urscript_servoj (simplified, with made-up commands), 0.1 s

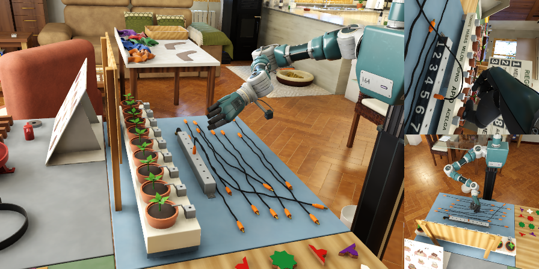R joints 58 51 -75 115 12 -57 8, 606 -141 953, 65 -43 -63, 58 82 3, 10, tips 18 29 106, 17 65 108, 6 43 74, -10 40 66, -21 40 59. Torso joints 716. Base. Camera 998 841 1414, -32 -85 -42, -94 33 5
servoj([1.0168, 0.8926, -1.3131, 2.0112, 0.2107, -0.9940, 0.1410])
rq_move(229)
set_thumb([0.018, 0.029, 0.106])
set_index([0.017, 0.065, 0.108])
set_middle([0.006, 0.043, 0.074])
set_ring([-0.010, 0.040, 0.066])
set_little([-0.021, 0.040, 0.059])
set_torso([0.716])
set_base([0.000, 0.000, 0.0000])

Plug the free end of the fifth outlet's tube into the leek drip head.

servoj([1.1213, 0.8768, -1.2931, 2.0657, 0.4767, -1.0870, 0.1446])
set_thumb([0.018, 0.030, 0.106])
set_index([0.018, 0.065, 0.108])
set_middle([0.006, 0.044, 0.075])
